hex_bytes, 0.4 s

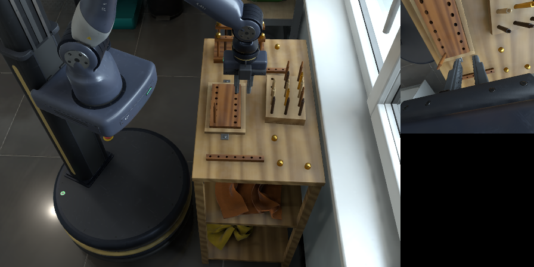R 88 834 775, 0 100 -1, 100 0 -6, 22. Base. Camera 992, -3 80 60, 100 4 0

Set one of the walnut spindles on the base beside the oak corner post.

8A5B6E9088077FF800CD4800800800
